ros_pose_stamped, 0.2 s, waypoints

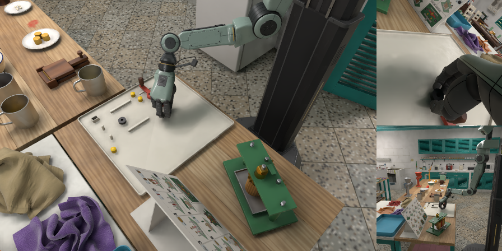R 546 -131 26, 0 0 -100, 81 59 0, 23, tips 20 36 148, 31 78 150, 8 77 149, -13 48 75. Base. Camera 885 490 823, -36 -50 -79, -81 58 0
pose: {position: {x: 0.5462, y: -0.1307, z: 0.0263}, orientation: {x: -0.451, y: -0.892, z: 0.001, w: 0.002}}
gripper: {position: 0.0226}
thumb: {thumb_x: 0.0195, thumb_y: 0.0360, thumb_z: 0.1482}
index: {index_x: 0.0310, index_y: 0.0781, index_z: 0.1497}
middle: {middle_x: 0.0081, middle_y: 0.0773, middle_z: 0.1492}
ring: {ring_x: -0.0134, ring_y: 0.0484, ring_z: 0.0748}
base: {forward: 0.0000, left: 0.0000, turn_left: 0.000}

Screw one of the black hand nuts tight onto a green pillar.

pose: {position: {x: 0.5459, y: -0.1157, z: 0.0565}, orientation: {x: -0.451, y: -0.892, z: 0.001, w: 0.001}}
gripper: {position: 0.0079}
thumb: {thumb_x: 0.0206, thumb_y: 0.0461, thumb_z: 0.1461}
index: {index_x: 0.0299, index_y: 0.0705, index_z: 0.1479}
middle: {middle_x: 0.0081, middle_y: 0.0724, middle_z: 0.1480}
ring: {ring_x: -0.0134, ring_y: 0.0488, ring_z: 0.0719}
base: {forward: -0.0001, left: 0.0000, turn_left: 0.000}
